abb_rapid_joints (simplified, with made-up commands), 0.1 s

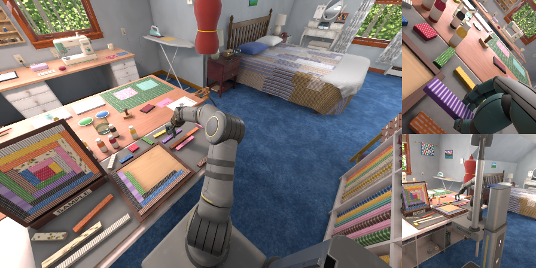R joints 66 44 45 90 -20 28 -22, 534 -234 69, -5 0 -100, 100 0 -5, 18, tips 13 24 104, 20 54 105, 6 55 105. Torso joints 553. Base. Camera -4 98 670, 49 -52 -70, -73 -69 0
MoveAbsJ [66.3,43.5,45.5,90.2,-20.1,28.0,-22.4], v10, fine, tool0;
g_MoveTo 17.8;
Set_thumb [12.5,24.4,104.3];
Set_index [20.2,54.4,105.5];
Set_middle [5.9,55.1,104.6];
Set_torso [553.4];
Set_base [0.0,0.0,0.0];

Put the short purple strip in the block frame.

MoveAbsJ [65.0,34.5,45.0,100.0,-18.7,28.9,-16.8], v400, fine, tool0;
g_MoveTo 2.9;
Set_thumb [13.7,35.2,101.5];
Set_index [19.2,47.8,103.6];
Set_middle [5.6,50.5,103.0];
Set_base [0.0,-0.2,0.0];
